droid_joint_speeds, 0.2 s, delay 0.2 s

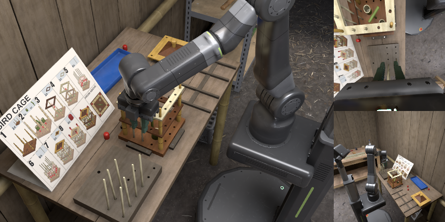R joints -52 27 84 0 68 -38, 402 330 215, 1 1 -100, -100 0 -1, 25. Torso joints 466. Base. Camera 10 929 1081, 30 -60 -75, -89 -45 0

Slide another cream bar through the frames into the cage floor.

[-0.23, 0.13, -0.07, 0.00, -0.06, 0.23, 0.78, 0.000, 0.000, 0.000, 0.00]
